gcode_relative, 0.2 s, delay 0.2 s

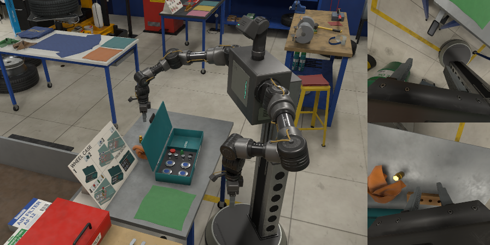R 577 -474 960, 0 0 -100, -18 -98 0, 40. L 330 451 1071, 0 0 -100, -26 -97 0, 79. Base. Camera 773 1464 2168, -19 -82 -54, -97 24 -2

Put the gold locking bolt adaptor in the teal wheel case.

T1 G91 G1 X14.4 Y32.6 Z-4.3 A0.0 B0.2 C-2.3 S40.4
